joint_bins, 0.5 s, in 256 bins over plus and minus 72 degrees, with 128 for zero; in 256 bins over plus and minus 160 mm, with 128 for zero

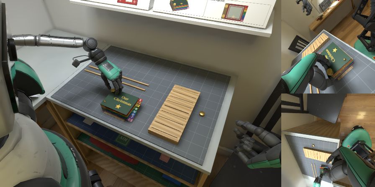R joints 60 66 -52 105 -68 67 -52, 500 -152 237, 18 97 -13, 1 -13 -99, 6, tips 15 32 124, 15 63 126, 7 44 74, -10 40 66, -21 39 60. L joints 48 92 -63 105 125 -55 -77, 378 363 70, 0 0 -100, -29 96 0, 35, tips 15 -23 124, 24 -76 125, 7 -70 125, -10 -41 63, -21 -40 57. Torso joints 284. Base. Camera 142 -237 667, 38 59 -71, 81 -59 -6

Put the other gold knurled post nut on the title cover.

128 128 128 128 128 128 128 17 128 128 128 128 128 128 128 128 128 128 128 128 128 128 128 133 125 136 132 121 121 145 85 128 128 128 128 133 128 128 128 128 128 130 130 128 129 129 128 128 128 128
